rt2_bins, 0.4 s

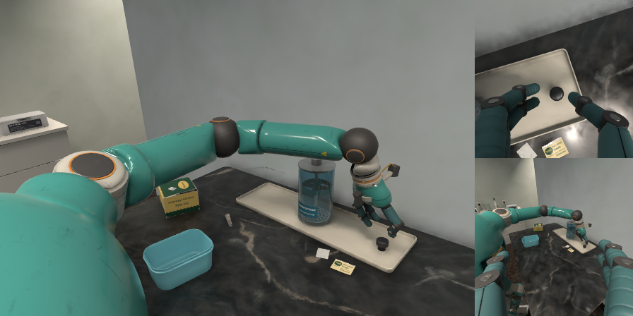R 430 -216 360, 1 98 -22, 100 0 2, 126, tips 0 -75 146, 12 74 147, -12 74 147. L 678 264 70, 39 7 -92, 15 -99 -1, 42, tips 0 30 146, 12 -29 147, -12 -29 147. Base. Camera 217 -264 508, 22 90 -37, 96 -26 -6

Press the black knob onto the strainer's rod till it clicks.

0 128 128 128 128 128 128 0 128 128 128 128 128 128 128 128 128 130 123 116 127 126 127 171 128 128 128 128 128 128 128 128 128 128 128 128
